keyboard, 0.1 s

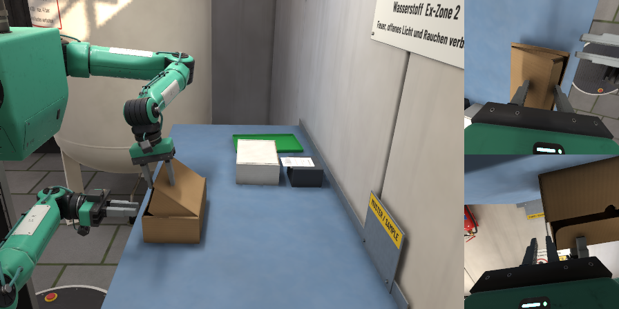R -250 528 838, 100 5 -1, 1 -1 100, 18. L -189 494 928, 19 98 -1, -98 19 2, 51. Base. Camera 647, 1 40 92, 100 -2 0

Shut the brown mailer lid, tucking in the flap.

L> a4 f8 w1 l4 x1
